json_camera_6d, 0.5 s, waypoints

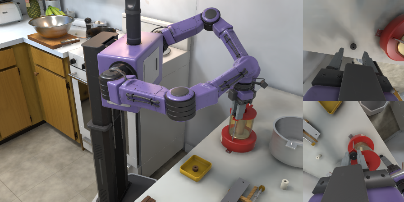R 348 53 1196, 0 86 51, -31 -49 82, 24. L 446 42 1442, 0 86 51, -65 39 -65, 60. Base. Camera 1662, 0 -86 -51
{"right": {"position": [0.348, 0.053, 1.196], "rotation": [-0.952, 0.156, -0.264, -0.306, -0.488, 0.817], "gripper": 0.024}, "left": {"position": [0.446, 0.042, 1.442], "rotation": [0.761, 0.331, -0.558, -0.649, 0.389, -0.654], "gripper": 0.060}, "base": [0.000, 0.000, 0.000]}

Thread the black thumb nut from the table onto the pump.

{"right": {"position": [0.350, 0.055, 1.195], "rotation": [-0.532, -0.433, 0.728, 0.847, -0.272, 0.457], "gripper": 0.000}, "left": {"position": [0.447, 0.042, 1.441], "rotation": [0.761, 0.332, -0.557, -0.649, 0.389, -0.654], "gripper": 0.060}, "base": [0.000, 0.000, 0.000]}
